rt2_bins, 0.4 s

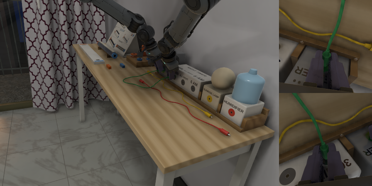R 419 146 55, 41 29 -86, 1 95 32, 14. L 422 259 55, 40 -17 -90, 2 98 -18, 14. Base. Camera -188 -661 415, 43 80 -43, 89 -44 7

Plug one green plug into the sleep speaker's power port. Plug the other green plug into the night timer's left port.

0 130 127 128 128 132 128 254 131 128 129 128 130 127 254 128 128 128
